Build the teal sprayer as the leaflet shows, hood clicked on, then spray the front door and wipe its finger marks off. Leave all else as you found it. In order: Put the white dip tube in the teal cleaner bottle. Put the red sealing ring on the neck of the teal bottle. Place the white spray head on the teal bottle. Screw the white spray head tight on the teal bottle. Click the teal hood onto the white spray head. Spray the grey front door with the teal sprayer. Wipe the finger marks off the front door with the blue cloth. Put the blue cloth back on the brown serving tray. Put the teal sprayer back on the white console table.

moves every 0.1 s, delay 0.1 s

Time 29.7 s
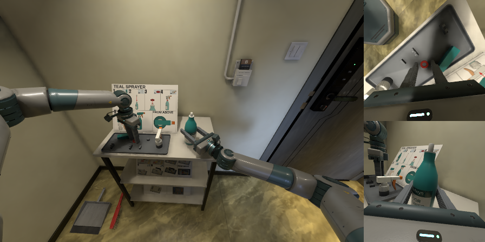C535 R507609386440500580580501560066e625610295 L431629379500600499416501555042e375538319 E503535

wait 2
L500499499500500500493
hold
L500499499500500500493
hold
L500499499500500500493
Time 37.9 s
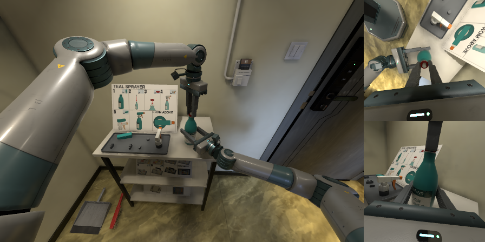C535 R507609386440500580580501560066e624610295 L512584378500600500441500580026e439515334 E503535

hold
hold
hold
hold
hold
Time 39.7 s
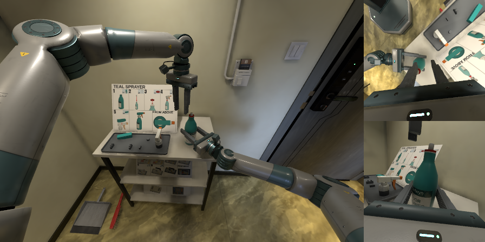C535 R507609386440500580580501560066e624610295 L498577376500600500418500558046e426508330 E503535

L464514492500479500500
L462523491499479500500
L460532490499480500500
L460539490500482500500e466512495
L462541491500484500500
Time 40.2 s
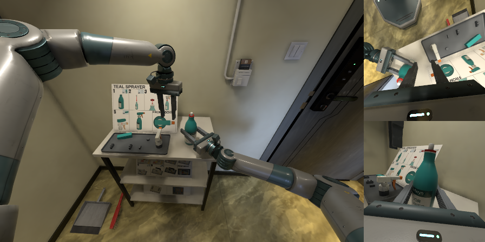C535 R507609386440500580580501560066e625610295 L482585372500600500404500528046e411509327 E503535

L468536492500487500500
L476529494500490500500
L485519496500494500500
hold
hold
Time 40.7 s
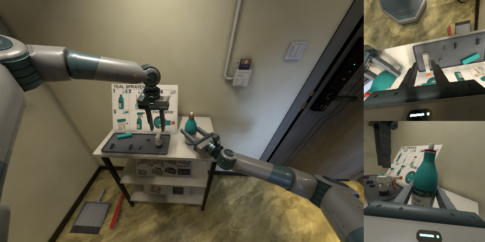C535 R507609386440500580580501560066e625610295 L469600370500600500400500509046e399514325 E503535

hold
hold
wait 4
L499508501496498501500
L499518502493497501500
L499525501493497501500
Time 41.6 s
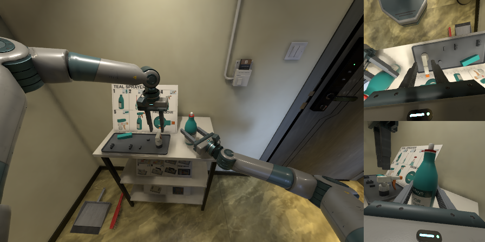C535 R507609386440500580580501560066e625610296 L469602370500600498400500507046e399515325 E503535

L499525500495498500500
L499522498
L499519498
L500513498
hold
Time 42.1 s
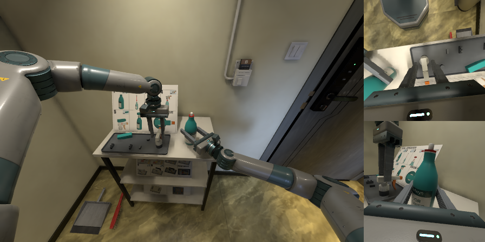C535 R507609386440500580580501560066e625610295 L468613370499600491400500505046e401522329 E503535

hold
hold
L500499499500500500460
L499499499500500500460
L499499499500500500472
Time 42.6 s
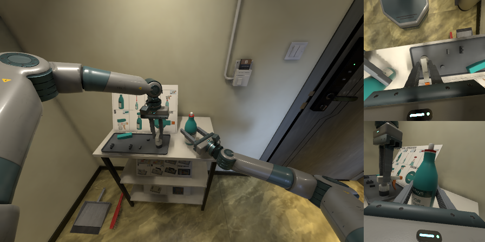C535 R507609386440500580580501560066e625610295 L468614370499600491400500505017e401523329 E503535

hold
L500499499
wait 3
L500498499
L500490499
L500481500e503490497
L500472501
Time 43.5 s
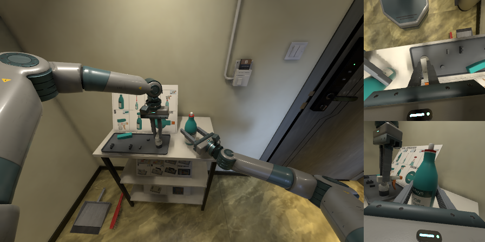C535 R507609386440500580580501560066e625610295 L468613370499600491400500505017e401522329 E503535

L500468502
L500472501
L500478501
L500488500
hold
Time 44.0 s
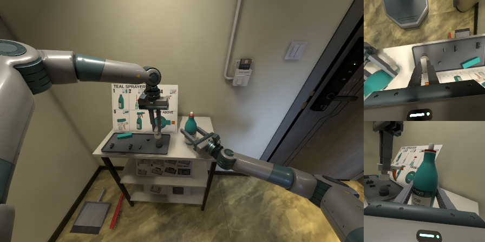C535 R507608386440500580580501560066e625610296 L469601371500600491400500505017e402516327 E503535

hold
hold
L504486500501499500500
L509471501501498500500
L516453502502496500500
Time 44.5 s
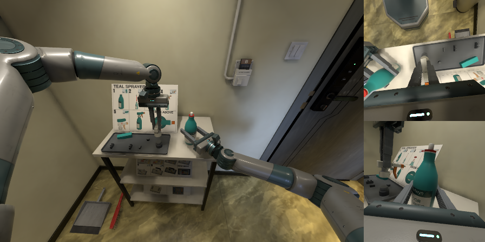C536 R507608385440500580580501560066e625610295 L470596371500600492400500504017e403514326 E503535

L520444502502496501500
L523438503502495501500e527470494
L526439503502495500500
L534445505503495500500
L544454506503495500500
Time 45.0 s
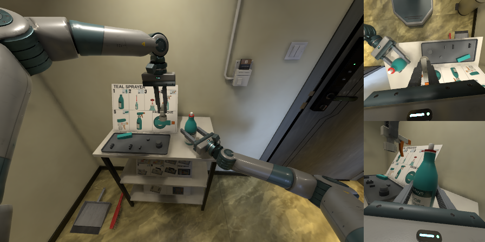C535 R507609386440500580580501560066e624610295 L481571373500600495400500496017e414502323 E503535

L555469508503495500500
L561483509502495500500
L561494509502496500500
L555500509502497500500
L540508506502498500500
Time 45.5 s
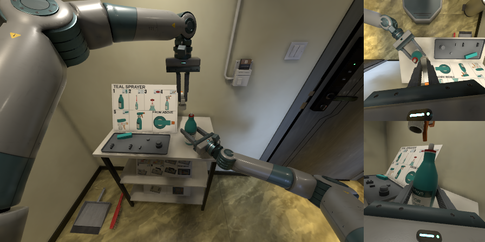C535 R507609386440500580580501560066e624610295 L504562377499600497401499490017e434499326 E503535

L524516503
L509521501501499499500
L502521500e500508504
L499514499
hold
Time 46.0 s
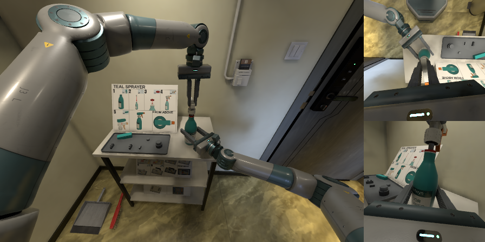C535 R507609386440500580580501560066e624610295 L513570379500600499401500488017e445503328 E503535

hold
hold
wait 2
L498499498
hold
hold
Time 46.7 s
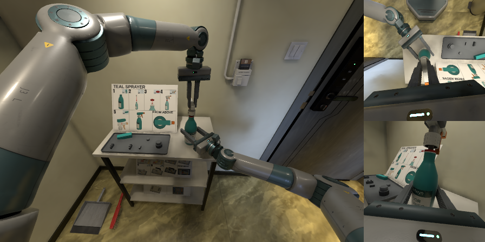C535 R507609386440500580580501560066e624610295 L513571378500600499401500488017e444503328 E503535

hold
L498501500501500500500
L498504500502500500500
L499507500502500500500
L499508499
L499509499
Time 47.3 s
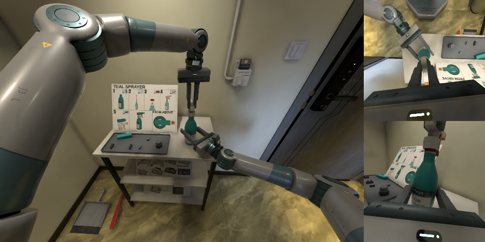C535 R507609386440500580580501560066e624610295 L512573379500600501401500488017e443503328 E503535

L499509499
hold
L499502499
hold
hold
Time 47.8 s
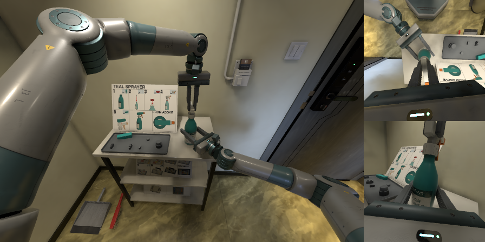C535 R507609386440500580580501560066e624610295 L512576379500600501401500488017e443504329 E503535

L499501499501522500500
L499501499501544500500
L499501499501559500500
L499501499500562500500
L499501499500563500500
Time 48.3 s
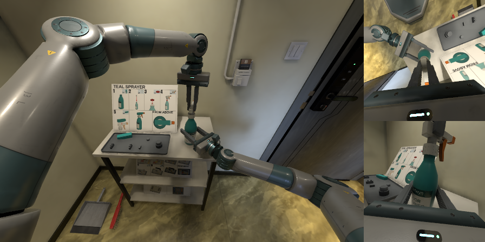C535 R507609386440500580580500560066e624610295 L513576379500600501412500547017e441508331 E503535

L499501499500564500500e497515507
L499501499500564500500
L499501499500560500500
L499501499500542500500
L498501499
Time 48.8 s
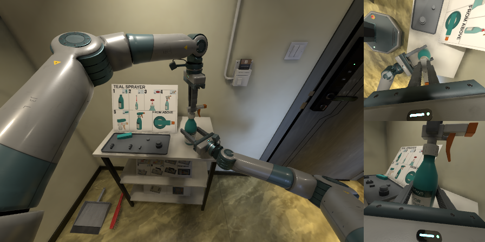C535 R507609386440500580580501560066e624610295 L513576379500600500482500598017e440514334 E503535

hold
hold
hold
L499498499500501500540
L499496499500501500540
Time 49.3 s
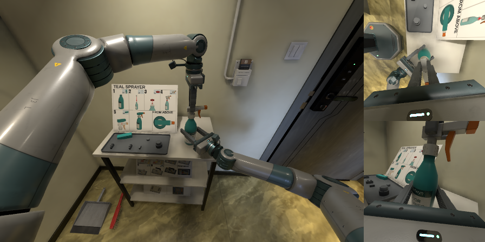C535 R507609386440500580580500560066e624610296 L513576379501600500488500599017e440514334 E503535

L499495499500500500540
L499495499501500500540
L499495498501500500540
L502496497500499500540
L518499490500494500540
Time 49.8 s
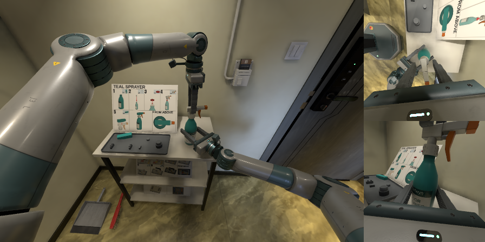C535 R507609386440500580580501560066e624610295 L513575378501600501488499599057e440514333 E503535

L535500482500488500540
L542500472500484500535
L537500467500482500500
L528500466500482499500e517489493
L519500468500482499500
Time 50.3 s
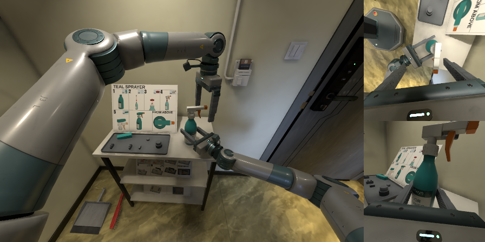C535 R507609386440500580580501560066e624610295 L527575369500600501468499595128e449512332 E503535

L510499469500482499500
L502500470500482500500
L492499475500482499500
L484499481500482500500
L477499490499482499500
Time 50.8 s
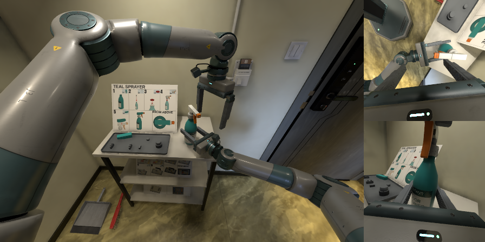C535 R507608386440500580580500560066e624610296 L529575356501600502440499580128e447504328 E503535

R499499499500500500500 L473499499499482500500
L473500510499482500500
L474500519500482500500
L480500529500482500500
L485499536500482500500
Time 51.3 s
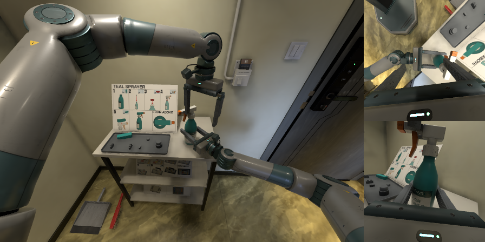C535 R507608386440500580580500560066e624609296 L518575361501600501420500560128e439503328 E503535

L494499541500482500500
L503500542501482500500
L513500541501482501500
L521499538501482500500
L528500531501482500500
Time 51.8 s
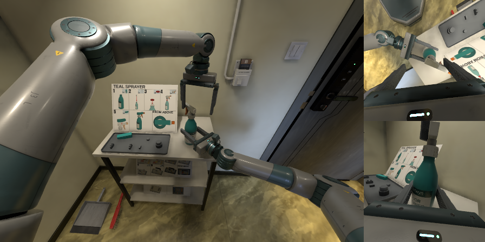C535 R507608386440500580580501560066e624610296 L521575380500600500407500535128e450509331 E503535

L533499524501482500500
L536500513501482500500
L536499505501483500500
R499499499 L531500495502483500500
L525500487501482500500
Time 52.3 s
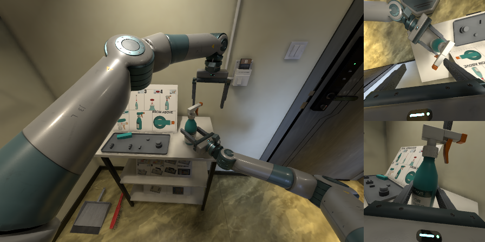C536 R507608385440500580580501560066e624610295 L536576386500600500400500508128e472515329 E503535

L516499480501482500500
L507499476501482499500
L496499476501482499500e481482498
L485499477500482499500e475480499
L476499482499482500500
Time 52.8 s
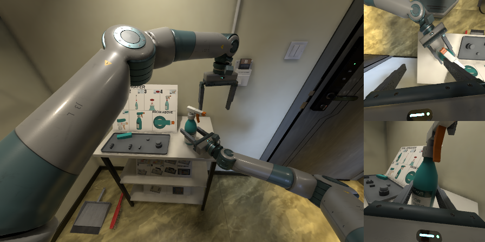C535 R507608385440500580580500560066e624610296 L539576377500600502402500480128e468509327 E503535

L469499488499482500500
L464499497499482500500
L460499505499482500500
L460500516500482500500
L463499524500482500500
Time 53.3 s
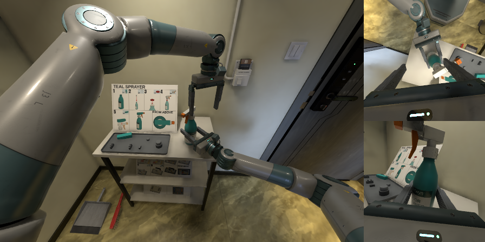C535 R507609386440500580580500560066e624609296 L525576376500600501410500456128e456503327 E503535

L469499533500482500500
L476499538500482500500
L486500541500483501500
L494500537500484501500
L498500514501489501500
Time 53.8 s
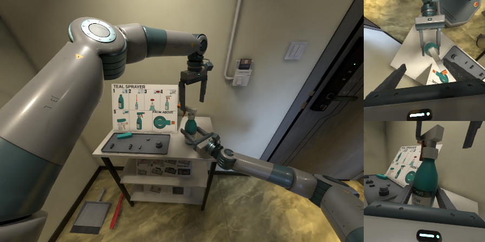C535 R507609386440500580580501560066e625610296 L515576392500600500426500432128e454508330 E503535

L497501487501494500500
L494501465
L492500457
L494500462e477479490
L496501471
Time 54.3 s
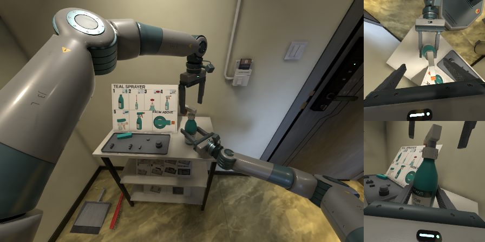C535 R507609386440500580580500560066e625610296 L513577384499600501432501427128e449504328 E503535

L498500483
hold
hold
hold
L500500498500500500460
